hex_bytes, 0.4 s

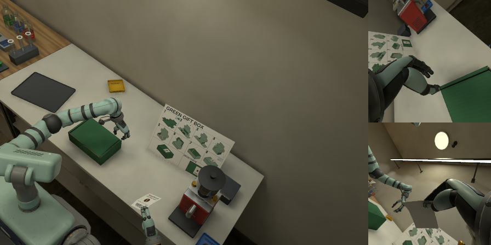R 59 1208 482, -31 34 89, -11 -94 32, 0, tips 11 35 104, 14 43 105, 4 45 105. L -90 1290 905, -23 97 9, -91 -24 35, 31, tips 13 -18 105, 18 -61 105, 4 -61 106. Base. Camera 2316, 15 77 62, 98 -19 0

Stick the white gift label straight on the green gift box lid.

80780980F800800800FFF8008008008008008008008008007F980E8078008008009D9800800800800800800800800800755D7B7F9
